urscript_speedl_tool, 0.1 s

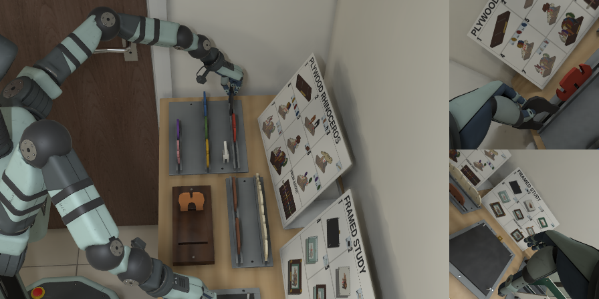R -63 1264 659, 0 100 0, 100 0 7, 81, tips 13 -10 103, 18 89 104, 3 90 105, -11 90 102. L 39 1427 1454, 1 100 0, -100 1 -6, 0, tips 13 -31 104, 14 -45 106, 5 -37 59, -8 -34 52. Base. Camera 1522, 1 76 65, 100 -1 0

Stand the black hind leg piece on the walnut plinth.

speedl(in_tool([0.000, 0.000, 0.000, 0.00, 0.00, 0.00]), a=5) # right
rq_move(0) # right
set_thumb([0.000, 0.000, 0.000]) # right
set_index([0.000, 0.000, 0.000]) # right
set_middle([0.000, 0.000, 0.000]) # right
set_ring([0.000, 0.000, 0.000]) # right
speedl(in_tool([0.054, 0.013, -0.146, 0.01, 0.01, 0.23]), a=5) # left
rq_move(254) # left
set_thumb([0.000, 0.000, 0.000]) # left
set_index([0.000, 0.000, 0.000]) # left
set_middle([0.000, 0.000, 0.000]) # left
set_ring([0.000, 0.000, 0.000]) # left
set_base([0.000, 0.000, 0.00])
